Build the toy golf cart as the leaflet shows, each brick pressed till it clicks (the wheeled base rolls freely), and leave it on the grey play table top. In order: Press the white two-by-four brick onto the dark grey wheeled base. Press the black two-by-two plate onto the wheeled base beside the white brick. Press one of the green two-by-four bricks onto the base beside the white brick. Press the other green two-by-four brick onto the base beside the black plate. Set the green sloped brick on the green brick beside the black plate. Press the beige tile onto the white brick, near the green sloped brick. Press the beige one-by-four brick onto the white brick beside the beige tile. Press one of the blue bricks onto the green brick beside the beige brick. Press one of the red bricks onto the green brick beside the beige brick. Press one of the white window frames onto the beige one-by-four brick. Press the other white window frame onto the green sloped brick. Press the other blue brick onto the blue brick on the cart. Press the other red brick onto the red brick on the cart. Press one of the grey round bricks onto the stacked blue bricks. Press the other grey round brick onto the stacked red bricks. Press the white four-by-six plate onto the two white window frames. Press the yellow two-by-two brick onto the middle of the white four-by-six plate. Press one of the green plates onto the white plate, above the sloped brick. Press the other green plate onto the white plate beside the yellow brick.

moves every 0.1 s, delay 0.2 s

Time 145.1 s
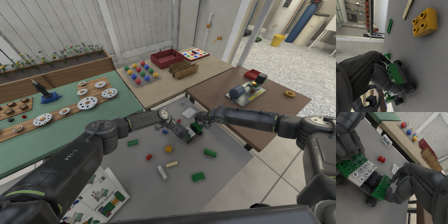C550 R548649358500600500443500582005t515525591i516548592m505536562r492534555l482533550e606569291 L525654341551579535443500582041t512497605i513426605m506463558r492466552l482467547e446585298 E496549

Rt500504499i501496499 Lt500495500i500505500
Rt500504499 Lt500497500i500504500m500499500r499499499
Rt500504500 Li500503500m500500502r499499500l500500501
R500500499t500504500 Lt500498500m500500503r500500501l500500502
R501501499t500504500 Li500502500r500500502
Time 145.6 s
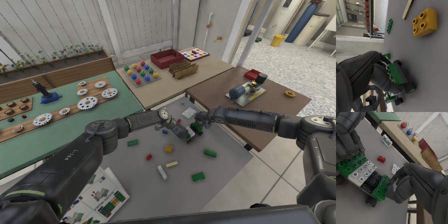C550 R548649358500600500443500582000t515531590i516543591m505536562r492534555l482533550e606569291 L525654341551579535443500582042t512498604i512425605m506463556r491465550l482467545e446585298 E496549

R501504499t500504500 Lm500500502r500500502l500500502
R501507499t500502500 Lt500498500m500500502r500500502
R500507499t500502498i500497498m500500499r500500499l500500499 Lt500499500
R499505499t500502498i500496498m500500498r500500497l500500498 Ll501500501
R499504498m500500497 Li501502500m500500501r500500501
